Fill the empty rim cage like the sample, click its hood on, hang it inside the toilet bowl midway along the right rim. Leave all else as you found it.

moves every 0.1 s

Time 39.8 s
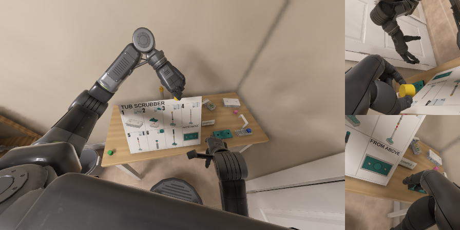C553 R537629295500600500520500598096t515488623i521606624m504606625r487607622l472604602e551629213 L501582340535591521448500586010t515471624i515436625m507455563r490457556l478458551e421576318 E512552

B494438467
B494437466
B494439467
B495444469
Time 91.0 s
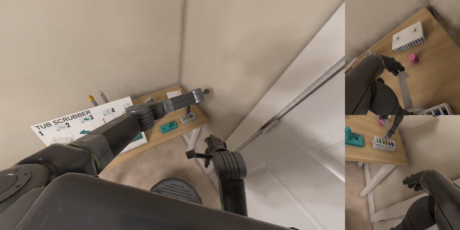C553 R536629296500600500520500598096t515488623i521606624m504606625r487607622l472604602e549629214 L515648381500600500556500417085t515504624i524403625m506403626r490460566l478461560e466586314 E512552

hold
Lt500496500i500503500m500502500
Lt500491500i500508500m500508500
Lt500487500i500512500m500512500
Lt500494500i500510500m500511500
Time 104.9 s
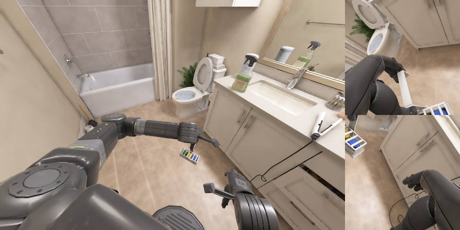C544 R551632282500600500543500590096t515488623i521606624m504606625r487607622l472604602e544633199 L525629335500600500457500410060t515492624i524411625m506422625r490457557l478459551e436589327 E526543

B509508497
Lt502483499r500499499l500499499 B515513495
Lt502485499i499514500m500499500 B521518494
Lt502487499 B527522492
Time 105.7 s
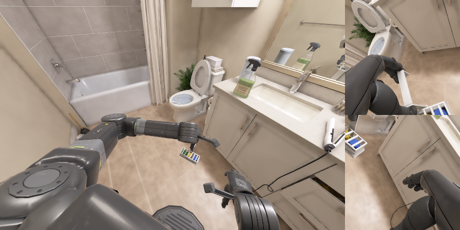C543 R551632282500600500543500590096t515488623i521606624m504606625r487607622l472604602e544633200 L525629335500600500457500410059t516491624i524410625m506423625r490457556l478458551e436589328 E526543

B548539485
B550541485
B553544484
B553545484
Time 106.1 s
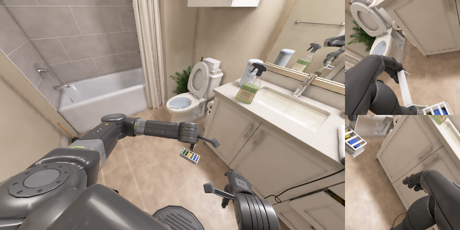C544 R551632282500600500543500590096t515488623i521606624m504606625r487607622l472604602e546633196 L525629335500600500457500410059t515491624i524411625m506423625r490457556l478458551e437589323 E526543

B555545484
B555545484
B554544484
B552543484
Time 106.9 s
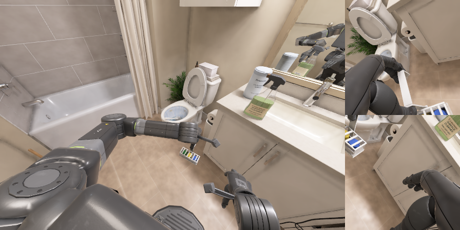C544 R551632282500600500543500590096t515488623i521606624m504606625r487607622l472604602e546633196 L525629334501600500457500410059t515491624i524411625m506423625r490457556l478458551e437589324 E526543

B537531488
B531527490
B526522492
B521517494
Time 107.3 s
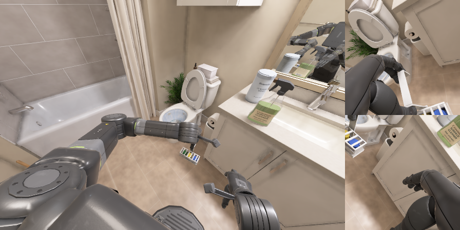C544 R551632281500600500543500590096t515488623i521606624m504606625r487607622l472604602e545633197 L525629334501600500457500410059t515491624i524411625m506423625r490457556l478458551e437588324 E526543

B516513495
B509508497
B504504499
Lt503486499i498513500 B502504498
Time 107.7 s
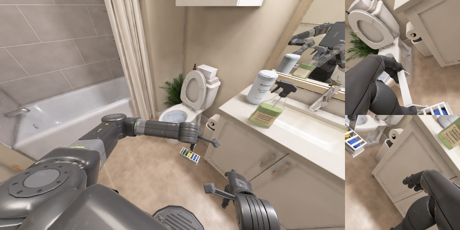C544 R551632282500600500543500590096t515488623i521606624m504606625r487607622l472604602e545633198 L525629334500600500457500410059t515491624i524411625m506423625r490457556l478458551e437588326 E526543

B505508495
B509515492
Li499515500 B513523489
Lt501485499m500501500 B517529486
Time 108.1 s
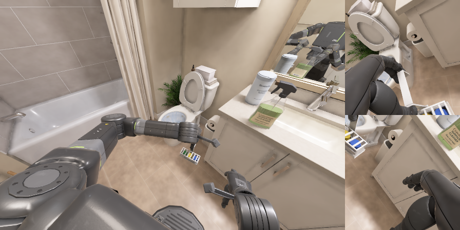C543 R550632283500600500543500590096t515488623i521606624m504606625r487607622l472604602e543633201 L525629335500600500457500410059t516491624i523410625m506423625r490457556l478458551e435589329 E526543

B521535482
B524540480
Li499514500 B527544478
Lt501486499i499513500 B529547475
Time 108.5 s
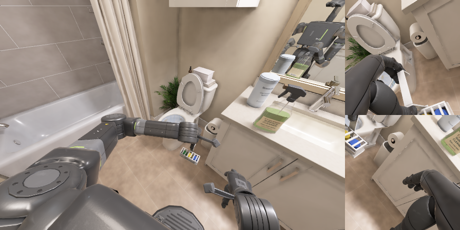C544 R551632282500600500543500590096t515488623i521606624m504606625r487607622l472604602e546633198 L525629335500600500457500410058t516491624i524410625m506424625r490457556l478458551e437589325 E526543

B532552473
Lt501487499m500499500 B534556471
Lt501488499 B535557471
B535558470
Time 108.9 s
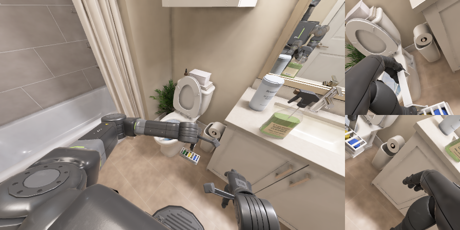C544 R551632282500600500543500590096t515488623i521606624m504606625r487607622l472604602e547633197 L525629335501600500457500410059t515491624i524411625m506423625r490457556l478458551e438589323 E526543

Li499514500 B537561469
Lt502486499i499515500m500501500 B537560469
Lt502485499 B537560469
Lt502484499 B536558470
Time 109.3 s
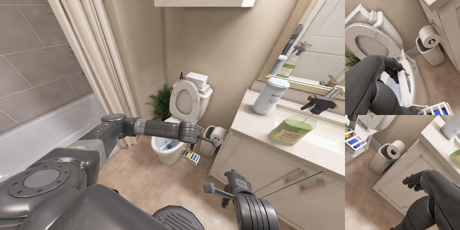C544 R551632282500600500543500590096t515488623i521606624m504606625r487607622l472604602e545633199 L525629335501600500457500410059t515491624i524411626m506424625r490457556l478458551e437588327 E526543

Lt502485499i498513500 B535556470
B534555471
B531551474
Lt502487499m500499500 B529548476
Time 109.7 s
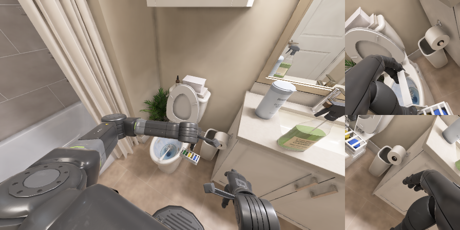C544 R551632282500600500543500590096t515488623i521606624m504606625r487607622l472604602e547633197 L525629334501600500457500410059t515491624i524411626m506424625r490457556l478458551e438588324 E526543

B526543478
B523538480
Lt501485499i499515500m500501500 B519532483
Lt501484498i499516499m500501499 B516527486
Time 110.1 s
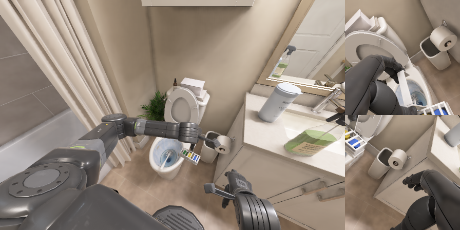C544 R551632282500600500543500590096t515488623i521606624m504606625r487607622l472604602e545633198 L526629334501600500457500410059t515491624i524411626m506424625r490457556l478458551e438588326 E526543

B512521489
Lt502484499i499514500 B508515493
Lt502485499i499513500 B505508496
Lt502488500i499512500m500498501
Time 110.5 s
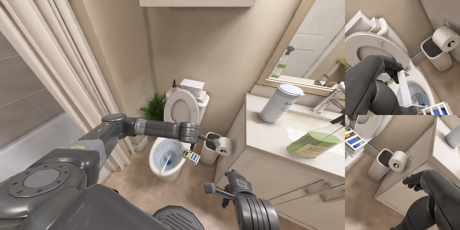C544 R551632282500600500543500590096t515488623i521606624m504606625r487607622l472604602e545633198 L526629334501600500457500410058t515491624i524411625m506424624r490457556l478458551e438588327 E526543

Lt502489500i499512500
hold
Lt502485499i499515500m500501500
Lt502480498i498517499m500504499
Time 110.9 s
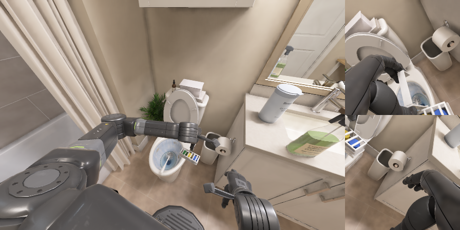C544 R551632282500600500543500590096t515488623i521606624m504606625r487607622l472604602e544633199 L525629335500600500457500410059t515491624i524411625m506423625r490457556l478458551e436589328 E526543

Lt502479498
Lt502480498i498516499
Lt502483498i499514499m500499500
Lt502487499i499513500m500497501
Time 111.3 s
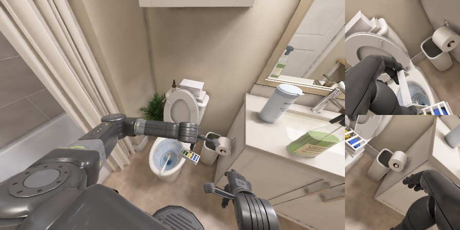C544 R551632282500600500543500590096t515488623i521606624m504606625r487607622l472604602e544633199 L525629335501600500457500410057t515490624i524410625m506426624r490457556l478458551e436588327 E526543

Lt502490499i499512500
Lt501493500i499511501m500496501
R500500500 L500500500t501493500i499510500l501501501
R500503500e497503500 L501503500i499510500m500498500r500501501e500510497
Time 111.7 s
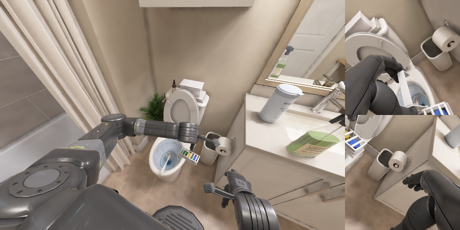C544 R551632282500600500543500590096t515488623i521606624m504606625r487607622l472604602e544633199 L525629335501600500457500410061t515492624i524411625m506421625r490457556l478458551e436588327 E526543

R501508500e495508500 L500508500t501487499i499513499m500501499e501520495
R501513500e494514500 L500513499t501479498i499516500m500505499e501527494
R501517500e494518500 L500517500t502477497i499516499m500506498e501531495
R500522500e494521499 L501521500i499517499m500504499r500499499e502535495
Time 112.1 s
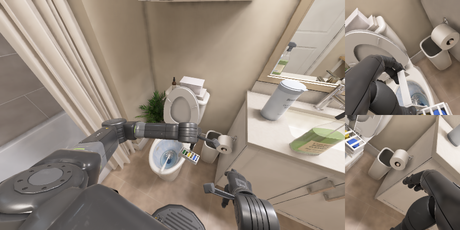C544 R550632281500600500543500590096t515488623i521606624m504606625r487607622l472604602e542632198 L524629334500600500457500410057t514490624i524411625m506426624r490458557l478459552e436593324 E526543

R500529499499500501500e497523497 L501526500t503483498i498515499m500500501l500499499e502537495
R500533499498500501500e499523496 L501528500t502488499i498513500m500497501e502537495
R501532499498500501500e500523497 L501527500t502490500m500496501e502536496
R501531500498500501500e500523498 L501525500t502493500i499511500m500496500e502534497
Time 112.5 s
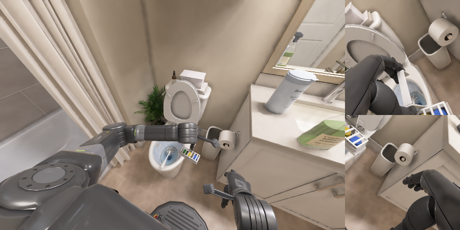C545 R549635278499600498543502590096t515488623i521606624m504606625r487607622l472604602e540631194 L523630331500600500457500410058t515491624i524410625m506424624r490457556l478458551e436598320 E526543

R501529500498500501500e500523499 L500523500t502493500m500497500e502533498
R500529500498500501500e500522499 L500523500499500501500l501501501e502532498
R500527499498500501500e500522500 L500521500t501487499i499513500m500501500r500501501e503530500
R500528499497500501500e500522500 L501521500t501482499i499515500m500504500e503530500
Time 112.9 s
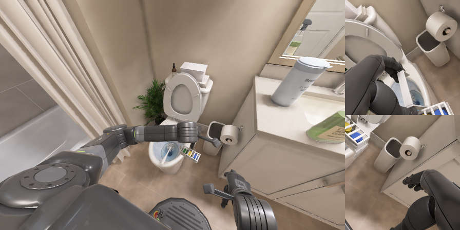C547 R547637274497600495543506590096t515488623i521606624m504606625r487607622l472604602e538629190 L521629328500600499457499410060t515492624i524411625m506422624r490457557l479459552e435600315 E526543

R500529499497500501500e499522500 L501522500t501479498i499516500m500505499r499500500e502531500
R500528499498500501500e499522500 L501522500i498517499e503531500
R500530499498500502500e499522499 L500522500t502482498i498515500m500501500r500499499l500499499e503531500
R500530499497500502500e500523500 L501522499t503484499m500499501e503532501
